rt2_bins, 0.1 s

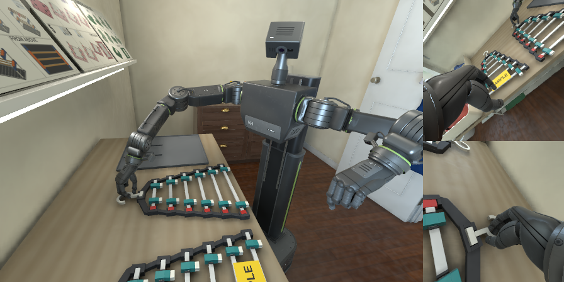R 678 -157 18, -10 12 -99, 99 15 -8, 8, tips 12 29 105, 20 51 106, 5 50 105, -8 34 55, -18 33 50. L 382 414 223, 0 0 -100, -86 50 0, 14, tips 12 -21 105, 13 -58 105, 6 -36 62, -8 -34 55, -18 -33 50. Base. Camera 823 479 523, -59 -69 -42, -77 63 4

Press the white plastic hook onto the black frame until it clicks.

0 128 128 129 127 126 128 255 128 129 128 128 128 128 128 128 128 128 128 127 128 128 128 128 128 128 128 128 128 212 128 128 128 128 128 128 128 128 128 128 128 128 128 128 128 128 128 128
